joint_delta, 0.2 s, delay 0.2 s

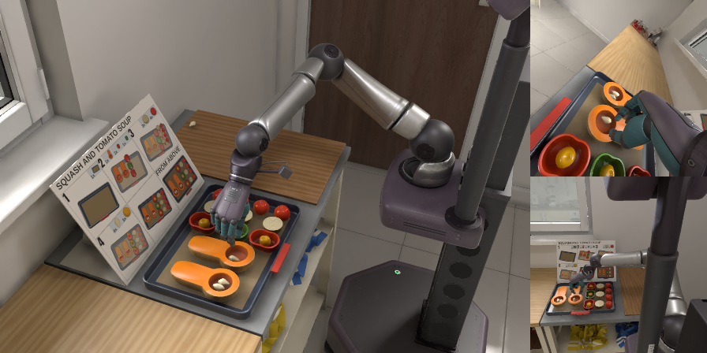R joints 8 65 80 89 -56 42 -14, 447 419 80, 1 5 -100, 6 100 5, 7, tips 15 31 125, 16 63 126, 6 44 74, -10 41 65, -21 39 59. Torso joints 556. Base. Camera 33 1331 1080, 27 -73 -63, -93 -36 1

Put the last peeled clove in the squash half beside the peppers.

R681401486619490429641501t500500500i500500500m500500500r500499500l500500499 B500500500
